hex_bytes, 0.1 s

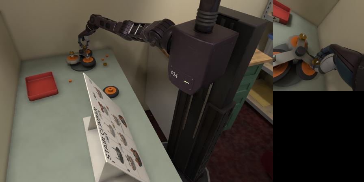R -328 640 1197, 0 100 0, -98 0 19, 19, tips 16 24 105, 20 56 105, 5 54 105, -8 35 48, -18 34 43. Base. Camera 746, 2 65 76, 100 -2 0

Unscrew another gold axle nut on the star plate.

800800800800800800F3A7FB7AF82980F8328107FF827810800800800800800800800800800
